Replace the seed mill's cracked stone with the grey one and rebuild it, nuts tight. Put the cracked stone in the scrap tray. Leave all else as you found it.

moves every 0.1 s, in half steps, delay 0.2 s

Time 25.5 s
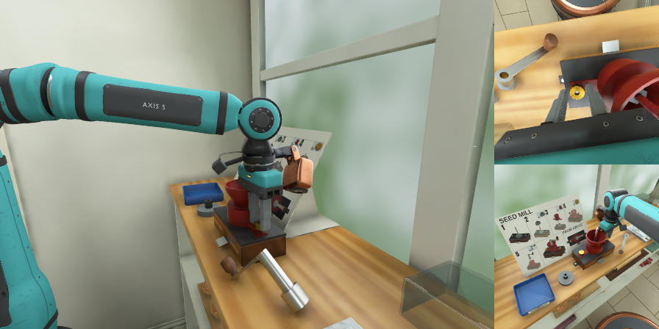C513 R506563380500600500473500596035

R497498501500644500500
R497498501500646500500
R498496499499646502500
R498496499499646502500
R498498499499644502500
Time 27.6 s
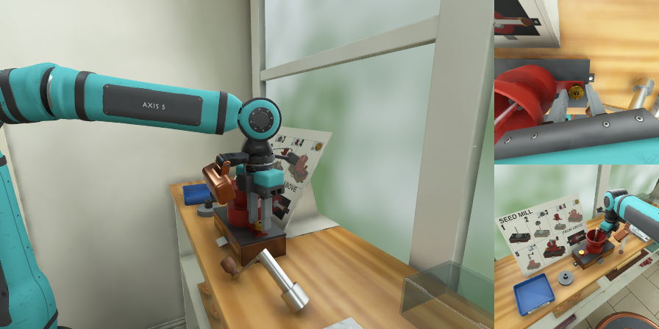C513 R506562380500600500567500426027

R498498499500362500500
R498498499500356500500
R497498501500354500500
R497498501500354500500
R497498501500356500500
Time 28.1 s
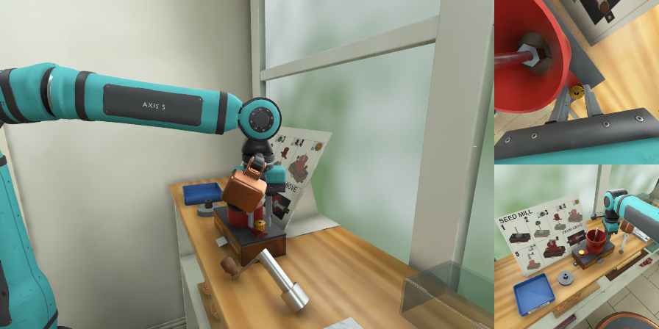C513 R506562380500600500599500513026

R497498501500356500500
R497498501500356500500
R497498501502354501500
R498498499502354501500
R498498499502356501500
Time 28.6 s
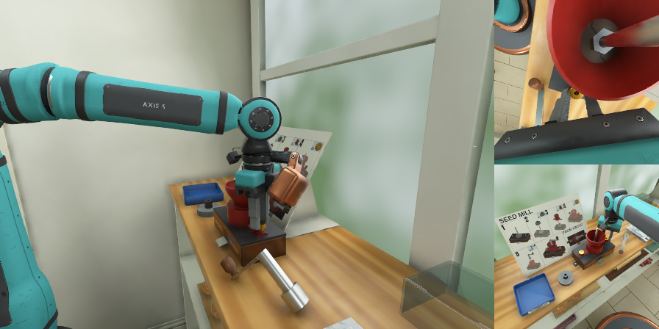C513 R506562380500600500538500592026

R498498499501356498500
R497498501501358498500
R497498501501366498500
R497498501502388501500
R498498499502456501500
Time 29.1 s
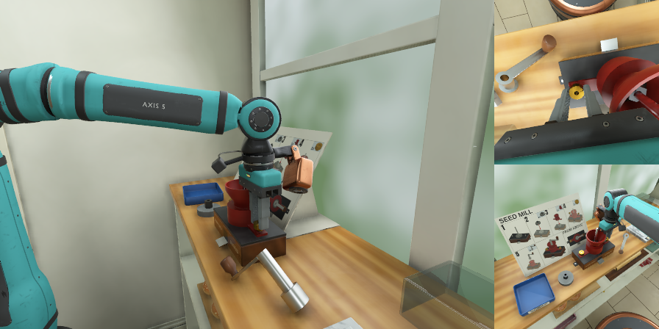C513 R506562380500600500441500581026

R498498499502528501510
R498498499500590500509
R497498501500624500500
R497498501500638500500
R497498501500644500500
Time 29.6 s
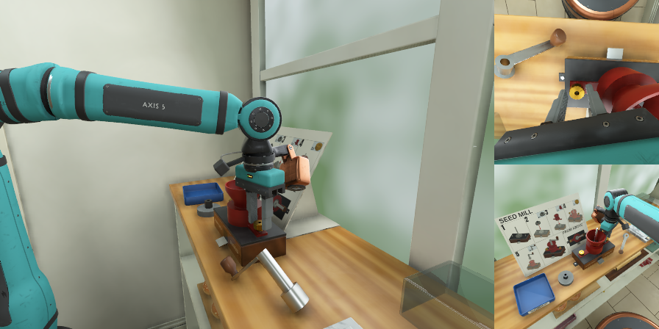C513 R506562380500600500454500589035

R498496499500644500500
R498496499500644500500
R498498499500644500500
R497498501500644500500
R497498501499646502500
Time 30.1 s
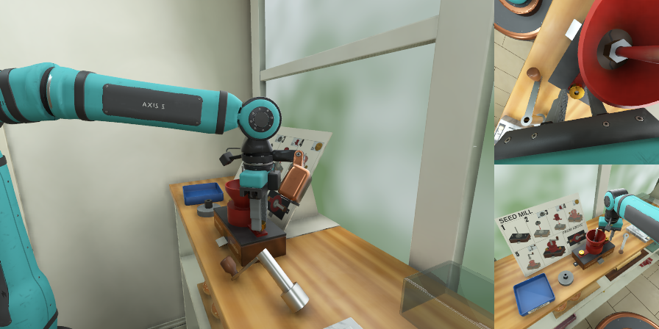C513 R506562380500600501553499585035

R497498501499646502500
R498498499499646502500
R498498499500644500500
R498498499500644500500
R497498501500642500500
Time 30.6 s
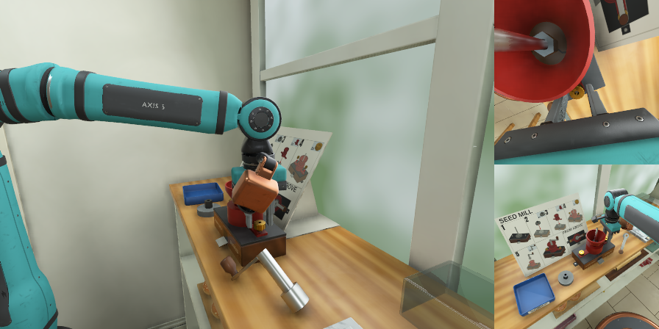C513 R506562380500600500600500496035

R499498502499634502500
R499498502499610502500
R500498500500544500500
R498496499500472500480
R498496499500410500500
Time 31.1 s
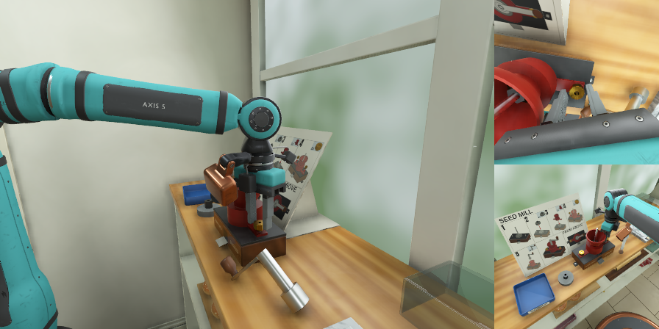C513 R506562380500600500564500423035

R498496499500376500500
R498496499500360500500
R498496499500356500500
R498494499500356500500
R498494499500356500500
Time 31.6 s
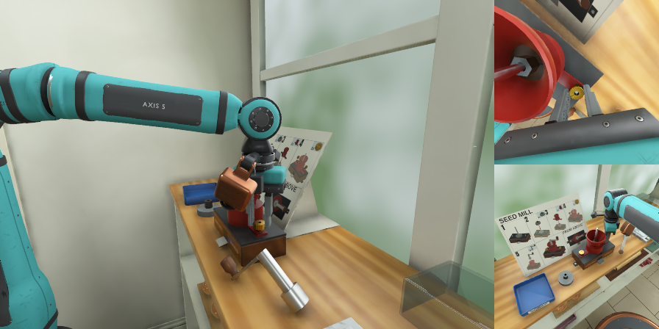C513 R506562380500600500600500493026

R498494499500356500500
R498494499500354500500
R498494499500354500500
R498494499500354500500
R498492499500356500500
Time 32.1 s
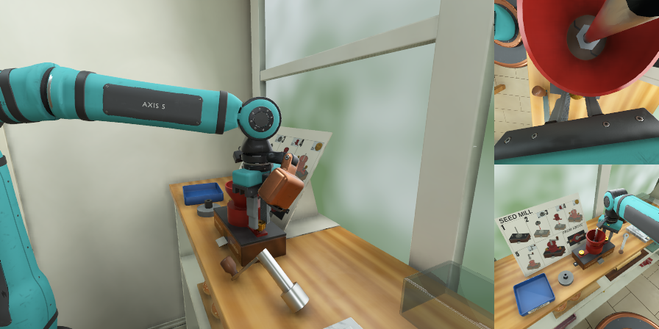C513 R506562380500600500557500582026

R498492499501356498500
R498492499501356498500
R498492499501356498500
R498496499500366500500
R499498502500384500500
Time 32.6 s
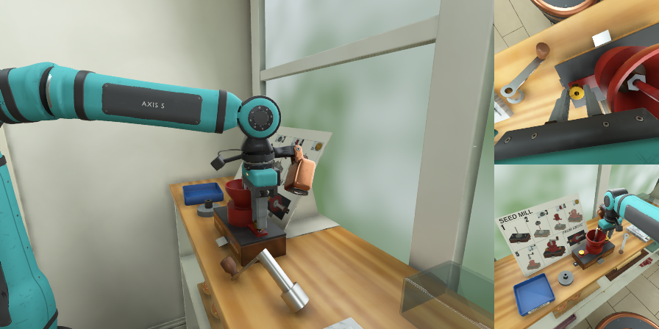C513 R506561380500600500458500591026

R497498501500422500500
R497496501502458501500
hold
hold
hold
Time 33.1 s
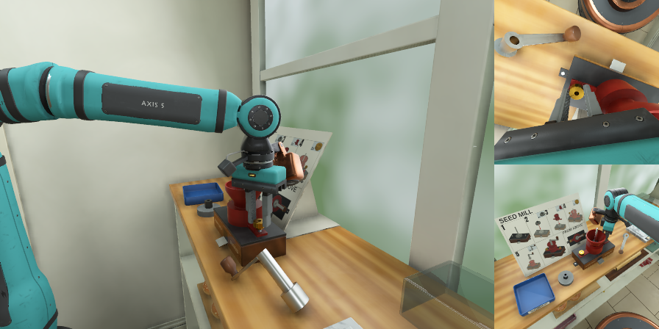C513 R506561380500600500417500556026

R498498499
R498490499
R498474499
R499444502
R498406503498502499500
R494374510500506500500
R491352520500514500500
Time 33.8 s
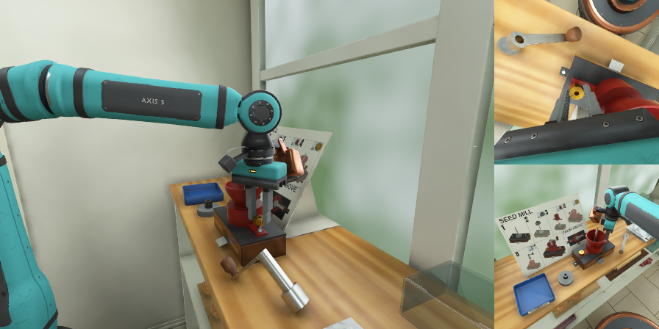C513 R506556380500600501417500555027

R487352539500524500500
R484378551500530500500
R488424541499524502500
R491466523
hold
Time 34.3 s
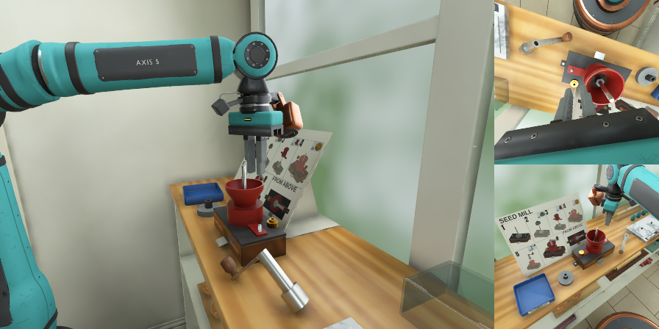C513 R504529386501600500425500566015

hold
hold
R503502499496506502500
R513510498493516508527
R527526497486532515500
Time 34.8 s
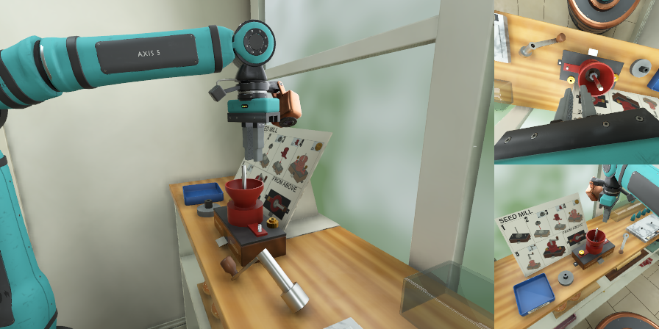C513 R504527388499600500428500569015

R542542499482548522500
R553560501479566532500
R561572503479576541500
R558584504481578545500
R549590503486574545500
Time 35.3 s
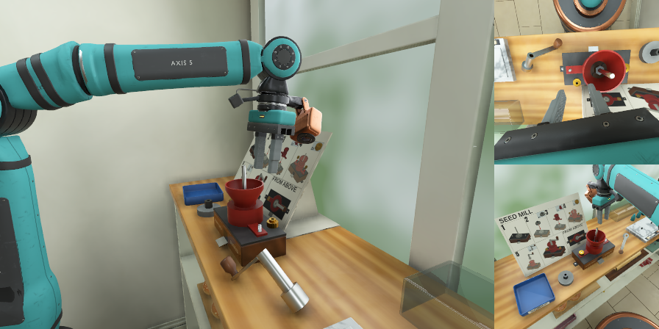C513 R512536388480598492457499590042

R528588504492558534500
R508582502495542525500
R492564502
R486546501499510506500
R488526500
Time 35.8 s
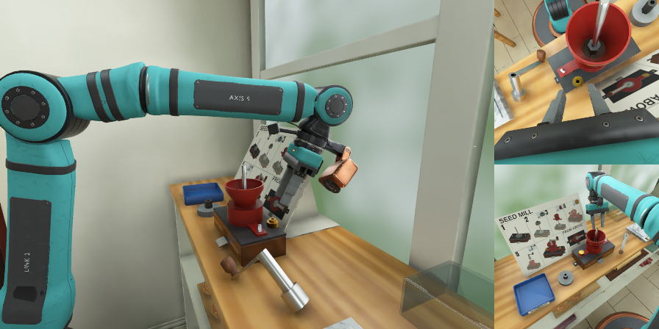C513 R518554389456590498495500600042

hold
hold
hold
hold
R492506502
R487516502
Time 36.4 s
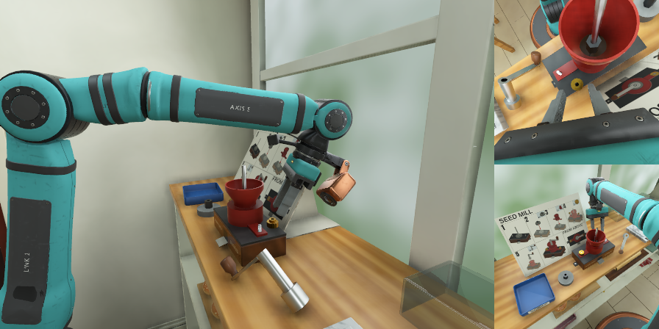C513 R517558389455589498496500600042

R480530502502500501500
R478536501
R481532501
R486522501500500500493
R490512501
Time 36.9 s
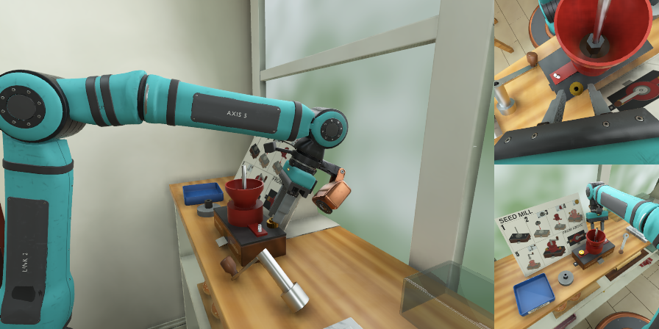C513 R514563389454589499496500600042

hold
hold
R497498501500500500479
hold
hold
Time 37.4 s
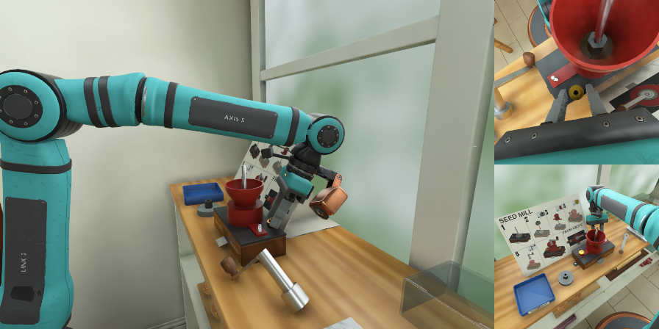C513 R513565389454589499496500600027

hold
R498496499
R497484498
R495468493500500496500
R487448474501494487500
R478436450501488475500
R467438425503480463500
R460448410504474454500
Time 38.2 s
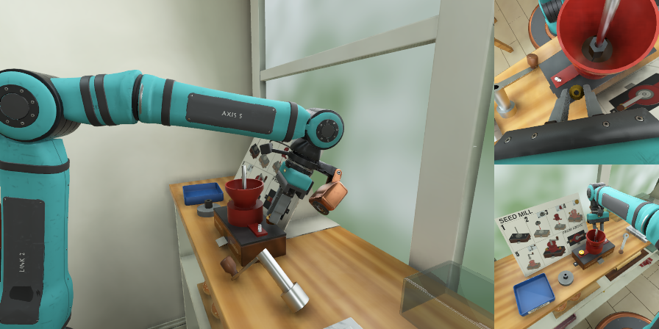C513 R513560387457590498495499600027

R457464408507472448500
R454478413508470447500
R452488435511470446500
R449496461513468445500
R446504494517468447500
